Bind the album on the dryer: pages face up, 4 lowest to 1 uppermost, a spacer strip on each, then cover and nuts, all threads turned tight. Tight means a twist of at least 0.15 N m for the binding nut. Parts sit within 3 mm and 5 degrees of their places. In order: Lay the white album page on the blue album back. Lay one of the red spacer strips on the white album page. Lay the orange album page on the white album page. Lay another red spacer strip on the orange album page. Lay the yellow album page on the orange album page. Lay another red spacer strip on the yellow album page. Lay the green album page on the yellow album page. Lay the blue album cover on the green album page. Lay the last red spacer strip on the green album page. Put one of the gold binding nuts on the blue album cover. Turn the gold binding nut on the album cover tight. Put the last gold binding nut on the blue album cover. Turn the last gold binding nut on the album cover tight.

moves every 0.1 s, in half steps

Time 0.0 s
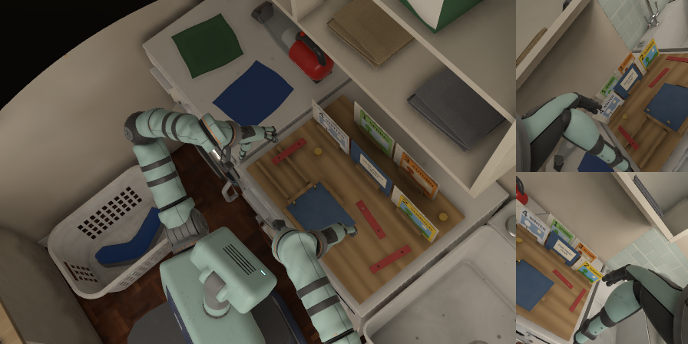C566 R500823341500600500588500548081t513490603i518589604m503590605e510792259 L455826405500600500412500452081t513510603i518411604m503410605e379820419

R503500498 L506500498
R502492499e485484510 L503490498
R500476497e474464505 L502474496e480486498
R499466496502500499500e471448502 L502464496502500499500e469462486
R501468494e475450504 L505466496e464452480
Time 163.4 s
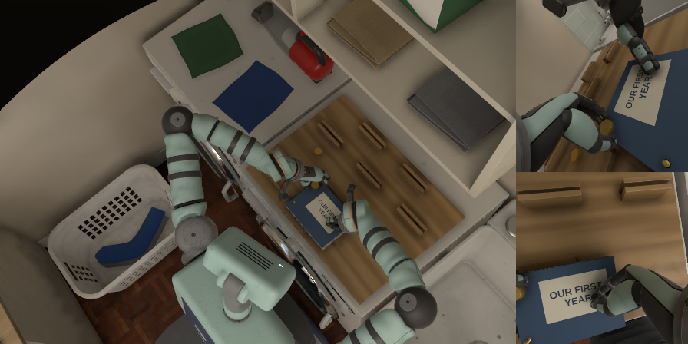C566 R500890372426562527558579478000t513533604i518541605m504537603e546819297 L489890401499600500403499474028t513481604i520440605m505440605e403823421

L505500496502398499500t500501500e547490501
L505500496500392500500
L505502496500392500500t500499500
L503500498501392502500t500495500i500505500m500505500e590466478
L500500497501392502500
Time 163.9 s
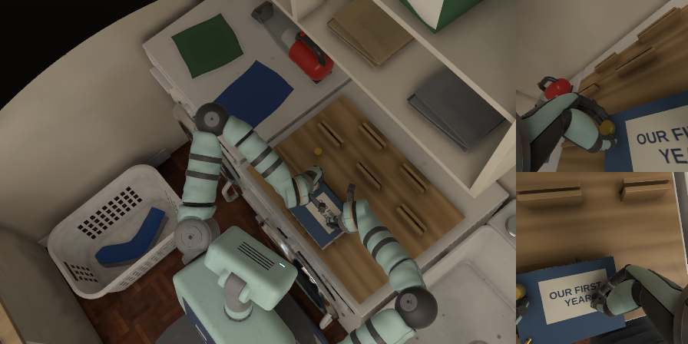C566 R500891372426562527558579478000t513533604i518541605m504537603e546820297 L490890401501600499470499405024t513479604i520442605m506443605e428816418

L501500494501448502500i500505500e534476481
L501500494501536502500i500500499m500500499
L498502497501590502500t501493498i499502499m499503498
L497502500500604500500t501487496i499505498m499506497
L500500497500608500500
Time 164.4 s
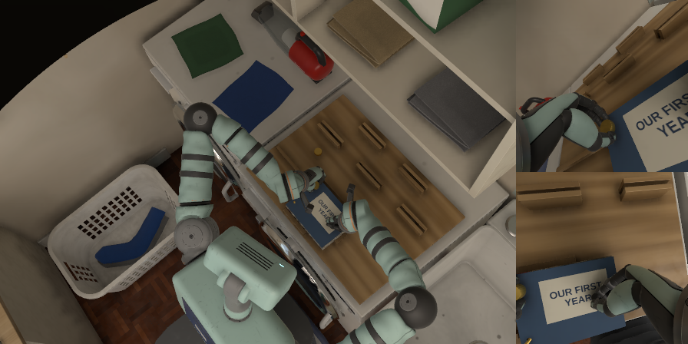C566 R500890372426562527558579478000t513533604i518541605m504537603e546819297 L489890401499600499429499430018t514475604i520444605m505445604e420818421

L502500496500610500500t500488497i499506499m500506499
L502500496500604500500t499488497
L502500496499596498500
L502502496497592500500i500506498
L503502498499590498500
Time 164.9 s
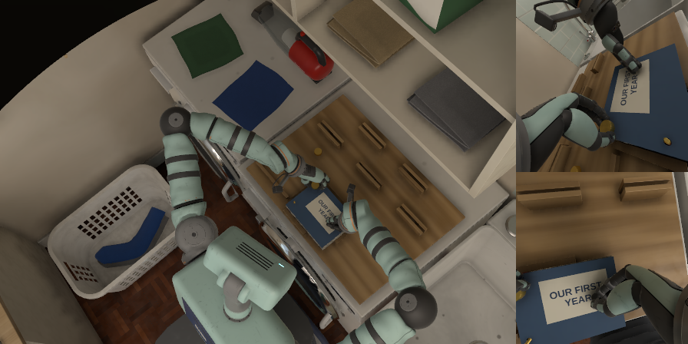C566 R500891372426562527558579478000t513533604i518541605m504537603e546819297 L489890401498600500401499516018t513475604i520445605m505444605e402823421

L503502498500590497500
L503500498502596499500
L502500496500604500500t500490497i499505499m500505498
L503500495498608501500t500496499i499502500m500502500
L502500493500608500500t500501500i500499500m500499500
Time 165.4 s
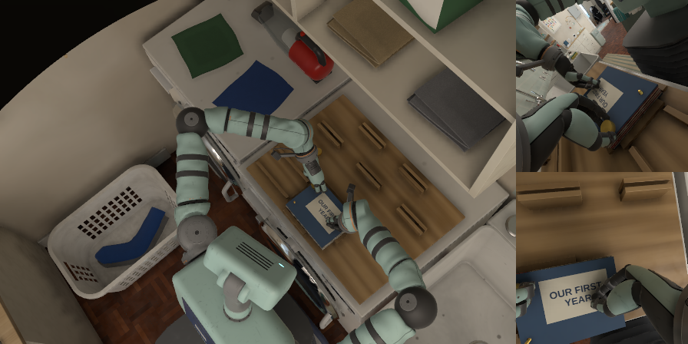C566 R500891372426562527558579478000t513533604i518541605m504537603e546819297 L490890401500600500455500589019t514476604i520445605m505445605e411830424

L501500494500574500500
L501502494500530500500t499501500i500498500m500498500
L499502496t499501500i500497500m500497500
L499502496501502502500t499501500m500497500
Lt499501499i500499500
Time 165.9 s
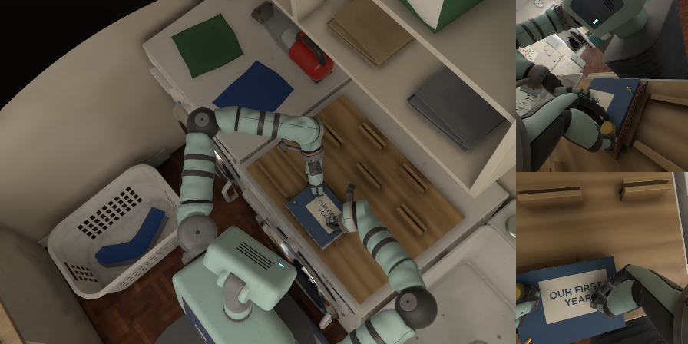C566 R500891372426562527558579478000t513533604i518541605m504537603e546819297 L490890401500600500476500597026t514480605i520442605m505441605e418832424

Li500501500
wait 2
L499502498
hold
Lt500501500i500499500
Li500498500m500499500
hold
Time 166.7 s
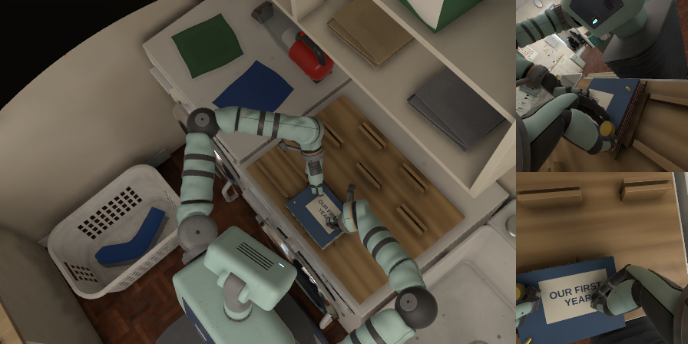C566 R500891372426562527558579478000t513533604i518541605m504537603e546819297 L489890401500600500476500597027t513481604i520441605m505440605e418833424

L502500499500484500500t500501501i500498501
L502500499500442500500e443490499
L500502497501406502500
L500500497500394500500
L500500497502394499500
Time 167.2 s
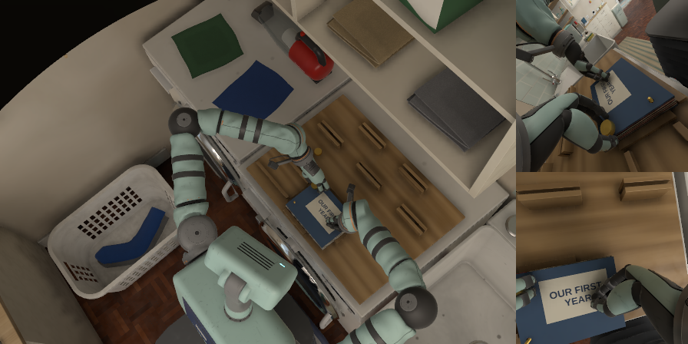C566 R500891372426562527558579478000t513533604i518541605m504537603e546820297 L489890401499600500419499559029t513482605i520440606m505440605e406828423

L501502494502402499500e452470484
L499502493500410500500
L501502494498412501500
L502502496500410500500
L502502496502404499500
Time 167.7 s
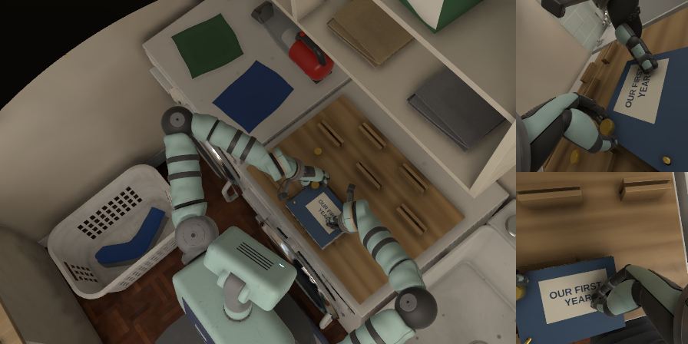C566 R500891372426562527558579478000t513533604i518541605m504537603e546820297 L489890401499600500403499476029t513482605i520440606m505440605e403822421

L505500496502396499500
L505500496500392500500
L505502496500392500500
L502502496500392500500t500494500i500505500m501505500e588466479
L502500496501390502500
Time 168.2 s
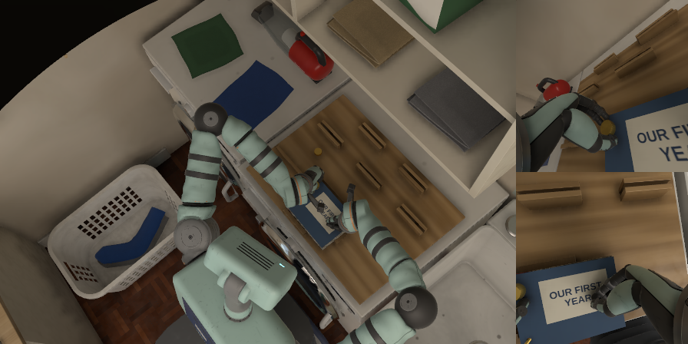C566 R500891372426562527558579478000t513533604i518541605m504537603e546820297 L490890401501600499468499405024t513479605i520442606m505442605e427816419

L500500497501440502500e540476479
L502500496501526502500t500495498i500502499m500501499
L498502497498586501500t501490497i499504498m499503498
L496502498500604500500t501488496i499505498m499505498
L499500498500608500500t500487496i499506498m500506498
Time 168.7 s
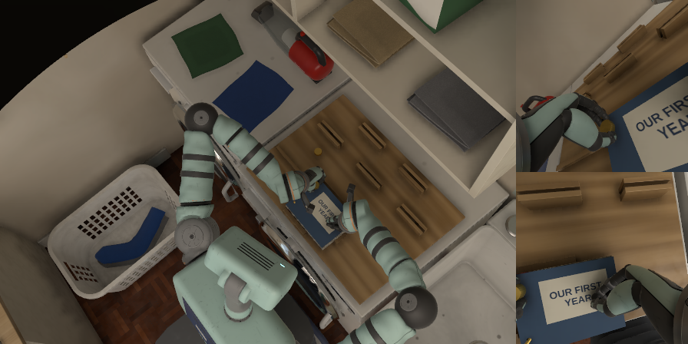C566 R500891372426562527558579478000t513533604i518541605m504537603e546820297 L489890401499600499430499428018t515475604i520445605m505445604e420819421

L500500497500610500500t498487496e375532506
L500500497500606500500i499507498
L502500496499598498500
L502500496499592498500
L503500498499590498500
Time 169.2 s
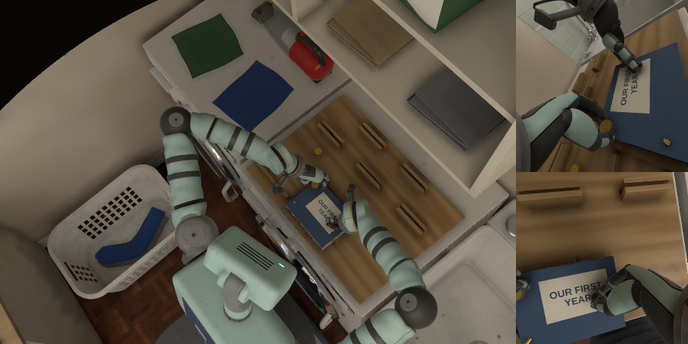C566 R500891372426562527558579478000t513533604i518541605m504537603e546820297 L489890401498600501401498515018t513475604i520445605m505444605e402823421

L504500499499590498500
L503500498499594498500
L502500496497602500500t500490497
L502500496497608500500t500495499i500503499m500502499
L503500495497606500500t500501500i500499500m500499500
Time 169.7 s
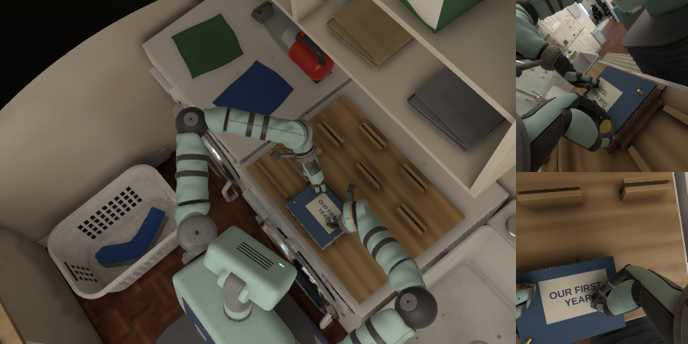C566 R500891372426562527558579478000t513533604i518541605m504537603e546820297 L489890401500600501454499589019t513476604i520445605m506444605e410829424

L503500495497542500500
L502500496500456500500t500501500i500498500m500498500
L499500496501406502500t500501500i500497500m500497500
L498500497501392502500m500498500
L500500497500398500500i500499500e442472484
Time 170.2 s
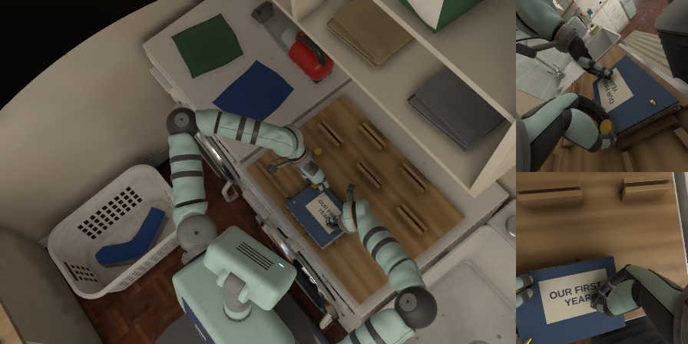C566 R500891372426562527558579478000t513533604i518541605m504537603e546819297 L489890402499600500415499552024t513478604i520441605m506441605e405828423

L502502493500406500500t500502500
L502502493500410500500t500503500i500499500m500499500
L501502494500410500500
L502502496500408500500
L502500496502402499500
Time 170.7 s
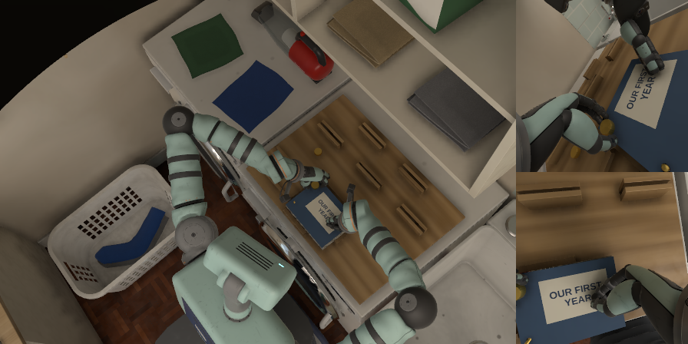C566 R500891372426562527558579478000t513533604i518541605m504537603e546820297 L489890401499600499405499469028t513481604i520440605m506440605e404823421

L505500496502396499500
L505500496500392500500e578482495
L503500498500390500500t500498500m500501500
L502500496501390502500t500495500i500503500m500504500
L502500496502402503500e581456464
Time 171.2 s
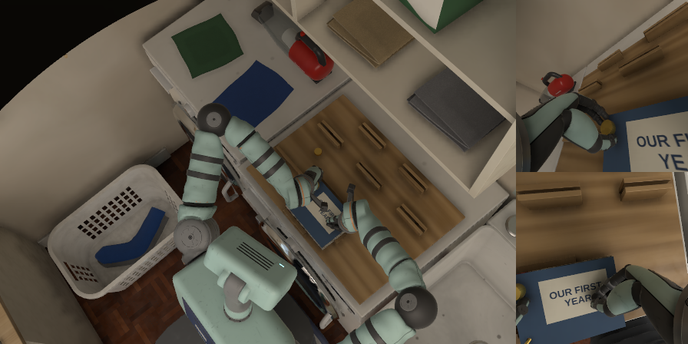C566 R500891372426562527558579478000t513533604i518541605m504537603e546820297 L489890401501600499476499403024t513478604i520442605m506442605e429816418

L502500496502474503500i500503500m500504500
L500500497501556502500t499500500i500499500m500499500
L497502500500596500500t500496499i499501500m500502499e375554545
L498502497500606500500t501490497i499503499m500504498
L502500496500610500500t501486496i499506499m499506498
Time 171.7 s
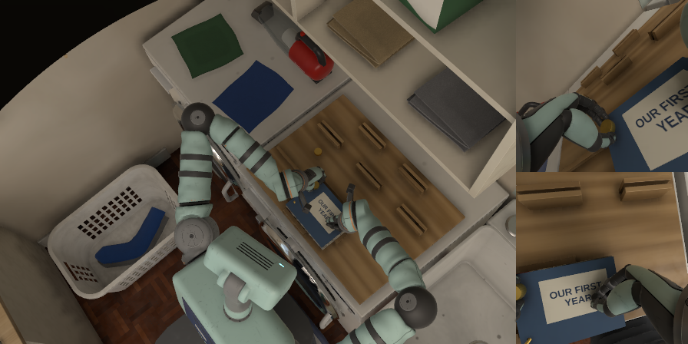C566 R500890372426562527558579478000t513533604i518542605m504537603e546819297 L489890401499600500425499434019t513475604i520443605m505444604e418819421

L502500496500610500500
L502500496500602500500m500506499
L502500496497594500500i499506499
L503502498497592500500m500507498
L503502498499590498500t500489497
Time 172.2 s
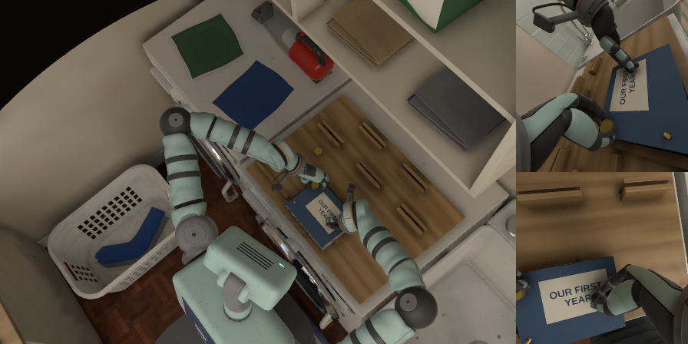C566 R500891372426562527558579478000t513533604i518541605m504537603e546820297 L489890401499600500402499521018t514475604i519444605m505445605e402824421

L503500498502590499500
L502500496502598499500
L503500495499606498500t499491498i500504499m500504499
L503500495497610500500t500498500i500501500m500501500
L501500494500600500500t500501500i500499500m500499500
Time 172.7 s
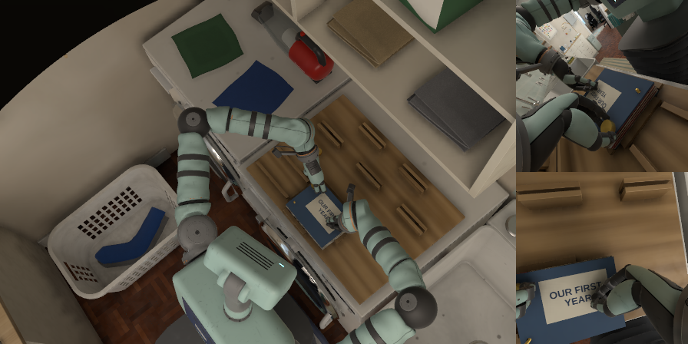C566 R500891372426562527558579478000t513533604i518542605m504537603e546820297 L490890401500600500460500592019t514476604i520444605m504445605e412831424

L501500494500560500500i500498500m500498500
L501502494501522502500t499501500i500497500m500498500
L499502496t499501499i500497500m500497500
hold
L500502497500490500500
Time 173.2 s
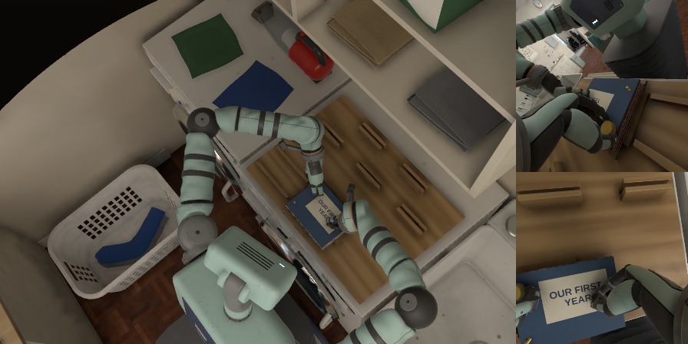C566 R500891372426562527558579478000t513533604i518541605m504537603e546820297 L490890401500600500476500597026t514479604i520440605m504441605e418832424

L500502497500450500500
L499500498501410502500e422482495
L499500498501394502500
L500500497502394499500t500501500
L501502494500402500500t500502501
